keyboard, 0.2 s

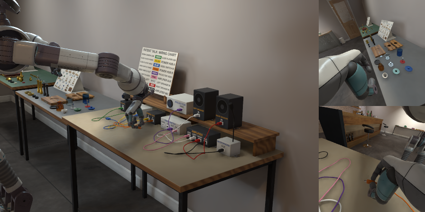R -124 723 2203, 26 93 -27, -71 0 -70, 0, tips 24 43 133, 27 70 136, 9 54 85. L -729 534 2825, 20 97 14, 59 0 -81, 11, tips 24 -36 133, 26 -80 135, 8 -54 93. Base. Camera 1571, 0 26 97, 100 0 0

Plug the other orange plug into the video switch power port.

R> d9 r7 w13 q12 middle 0 0 -2
